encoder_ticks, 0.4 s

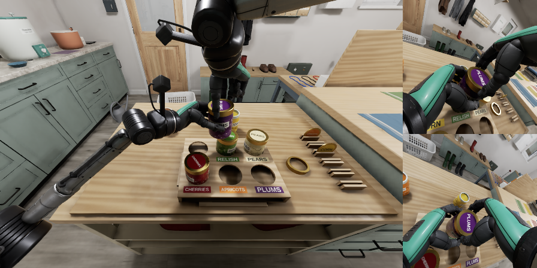R joints 147 24 -113 106 92 -86 101, 508 -53 245, 0 -3 -100, 89 -45 1, 65, tips 13 7 124, 25 87 126, 6 87 125, -10 43 56, -22 41 51. L joints 49 36 -40 123 47 -46 87, 507 -52 199, -1 -93 -37, -100 1 -1, 65, tips 13 -9 124, 21 -89 125, 4 -90 126, -13 -89 122, -28 -85 109. Torso joints 183. Base. Head 0 30. Camera 179 2 434, 75 0 -67, 0 -100 0
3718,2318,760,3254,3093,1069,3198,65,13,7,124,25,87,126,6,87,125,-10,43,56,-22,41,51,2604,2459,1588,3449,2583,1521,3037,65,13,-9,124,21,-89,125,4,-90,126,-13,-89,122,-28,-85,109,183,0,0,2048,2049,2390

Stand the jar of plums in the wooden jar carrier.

3717,2311,761,3247,3099,1063,3208,50,25,27,123,21,76,125,6,78,124,-10,43,55,-21,41,51,2598,2456,1591,3457,2560,1515,3053,51,20,-41,119,20,-71,124,4,-80,124,-13,-85,122,-27,-85,109,183,0,-96,2048,2049,2390
